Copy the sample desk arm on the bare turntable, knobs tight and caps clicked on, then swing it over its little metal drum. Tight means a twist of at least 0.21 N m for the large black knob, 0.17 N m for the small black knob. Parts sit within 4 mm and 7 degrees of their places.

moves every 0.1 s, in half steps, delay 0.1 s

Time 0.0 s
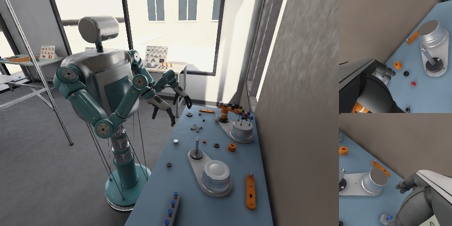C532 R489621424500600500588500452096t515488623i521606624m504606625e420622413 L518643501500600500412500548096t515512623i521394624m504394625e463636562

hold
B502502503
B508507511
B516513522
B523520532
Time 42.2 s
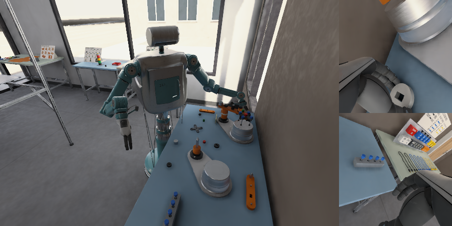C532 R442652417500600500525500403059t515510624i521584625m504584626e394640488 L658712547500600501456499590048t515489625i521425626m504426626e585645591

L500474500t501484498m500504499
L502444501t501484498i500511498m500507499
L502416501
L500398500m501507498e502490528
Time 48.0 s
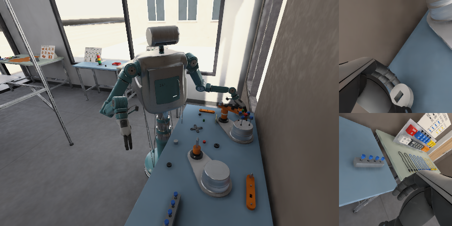C532 R442652417500600500525500403059t515510624i521584625m504584626e394640488 L657707573503600498423504564046t515487624i521426625m504426625e569650605

hold
hold
L498476486
L494448471e496504494
L491424455
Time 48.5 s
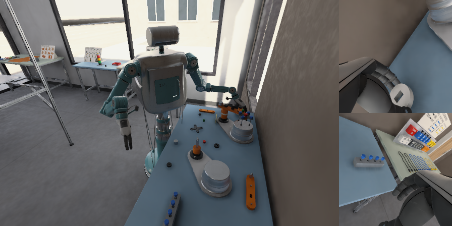C532 R442652417500600500525500403059t515510624i521584625m504584626e394640488 L657706572503600498423504564046t515487624i521426625m504426625e569650606

L491410446
L491404442
L490402444
L488404443
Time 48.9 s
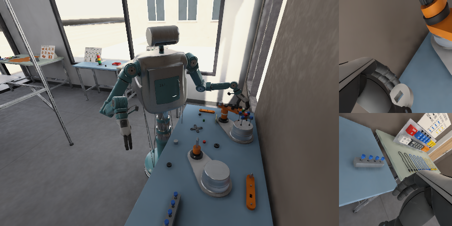C532 R442652417500600500525500403059t515510624i521584625m504584626e394640488 L655687561503600498423504564046t515487624i521426625m504426625e570650604

L489406441
L487410436
L483416427499502502500
L475428419
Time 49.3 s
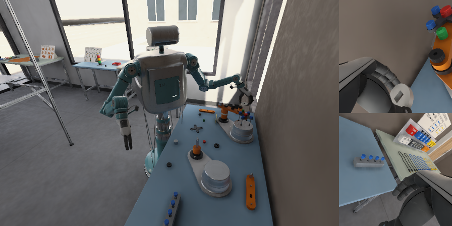C532 R442652417500600500525500403059t515510624i521584625m504584626e394640488 L652667548503600498423504564046t515487624i521426625m504426625e577647600

L470442412
L465460404
L460478400e514502436
L455492397
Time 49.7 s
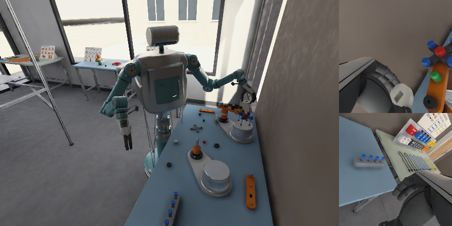C532 R442652417500600500525500403059t515510624i521584625m504584626e394640488 L646654530503600498423503564046t515487624i521426625m504426625e585645591

L450498397500502500500
L446498402
L441500406
L436500408
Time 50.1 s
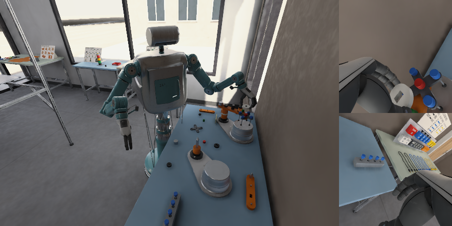C532 R442652417500600500525500403059t515510624i521584625m504584626e394640488 L636653509503600499424503565046t515487624i521426625m504426625e585646577

L431500410
L426500414498502499500
L422500419
L417500423
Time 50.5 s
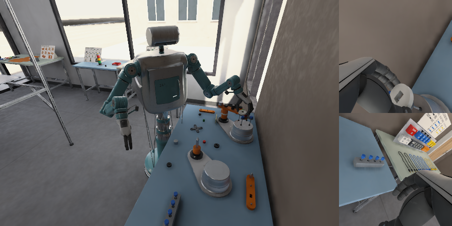C532 R442652417500600500525500403059t515510624i521584625m504584626e394640488 L621653490503600498424504565046t515487624i521426625m504426625e581647563

L415500429
L410500433
L407498436e469494449
L404498441500502500500e481488457
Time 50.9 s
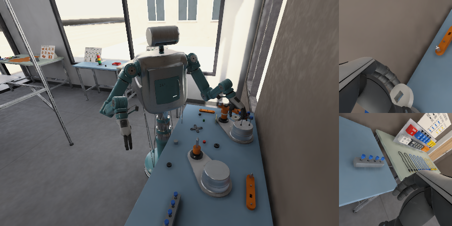C532 R442652417500600500525500403059t515510624i521584625m504584626e394640488 L603653474503600498424504565046t515487624i521426625m504426625e573647551

L401500447e493482461
L400500450e499476462
L400500455e502470459
L395500459e495470455
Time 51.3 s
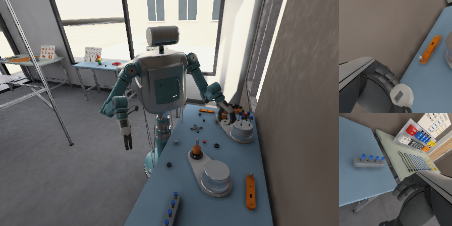C532 R442652417500600500525500403059t515510624i521584625m504584626e394640488 L582653462504600498425504566046t515487624i521426625m504426625e571644542

L393502463e472480453
L394506466e449490455
L395514468e437496460
L402532472
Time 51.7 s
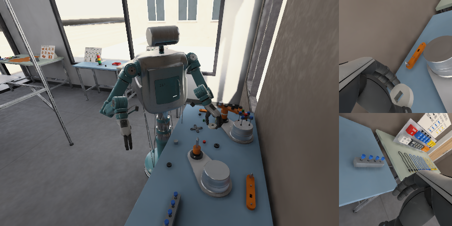C532 R442652417500600500525500403059t515510624i521584625m504584626e394640488 L560654454504600498425504566046t515487624i521426625m504426625e565639532

L415552478e453502483
L440560486e476502495
L466556492500502500500e496500500
L486536497e502500501
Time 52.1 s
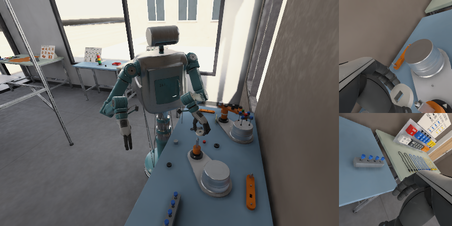C532 R442652417500600500525500403059t515510624i521584625m504584626e394640488 L544662450504600498425504566046t515487624i521426625m504426625e555639528

L496512500e504500502
L499500502499500502500
hold
L500502500
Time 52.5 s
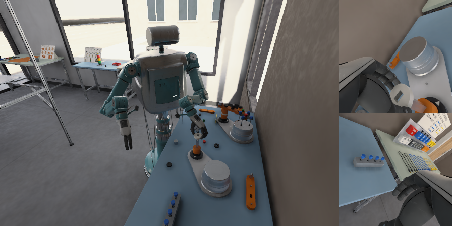C532 R442652417500600500525500403059t515510624i521584625m504584626e394640488 L541668449503600498425504566046t515487624i521426625m504426625e556639528

L500510500500502500500
L497520501
L499526502500502500500
L500526500
